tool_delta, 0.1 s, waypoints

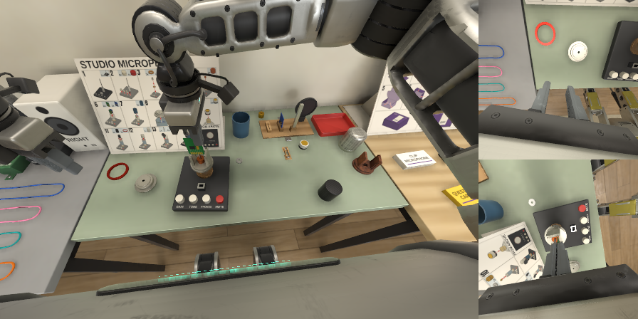R -98 284 258, 0 100 0, 0 0 -100, 0. L -368 286 181, 0 100 0, 99 0 -16, 30. Base. Head -6 55. Camera 477, 0 82 57, 100 0 0

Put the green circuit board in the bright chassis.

R500500501500500500499 L500500500 E503499
